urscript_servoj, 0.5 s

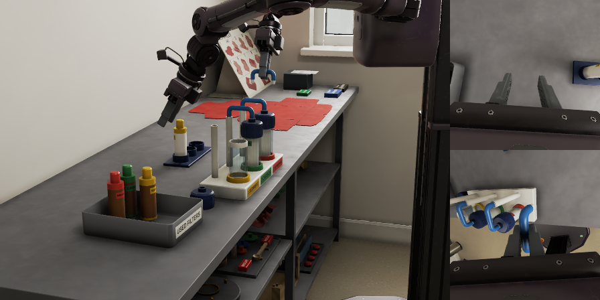R joints 123 70 -122 135 -58 11 -6, 381 -157 252, 12 39 -91, -27 -87 -41, 11. L joints 98 35 -112 92 -49 -14 -51, 627 128 183, 48 -13 -87, -26 -97 0, 42. Torso joints 751. Base. Camera 375 1831 582, 6 -96 -27, -100 -6 -1
servoj([2.1496, 1.2140, -2.1272, 2.3557, -1.0057, 0.1837, -0.1032]) # right
rq_move(230) # right
servoj([1.7048, 0.6194, -1.9539, 1.5995, -0.8599, -0.2451, -0.8916]) # left
rq_move(158) # left
set_torso([0.751])
set_base([0.000, 0.000, 0.0000])

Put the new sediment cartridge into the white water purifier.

servoj([2.1474, 1.2147, -2.1289, 2.3558, -1.0034, 0.1813, -0.1051]) # right
rq_move(255) # right
servoj([1.6647, 0.2921, -1.8949, 1.4452, -0.9523, -0.2862, -0.7085]) # left
set_torso([0.752])
set_base([0.000, 0.000, -0.0002])
